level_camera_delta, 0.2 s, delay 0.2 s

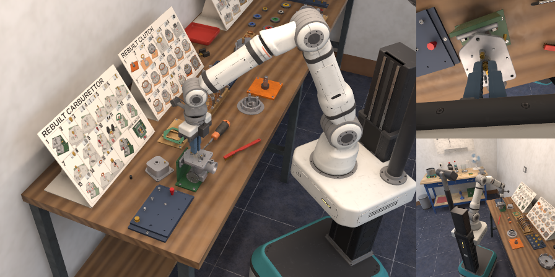R -37 1123 1240, 0 100 0, 61 0 79, 7. Base. Camera 2119, 0 66 75, 100 0 0

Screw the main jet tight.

R501502499500514500515 B500500500
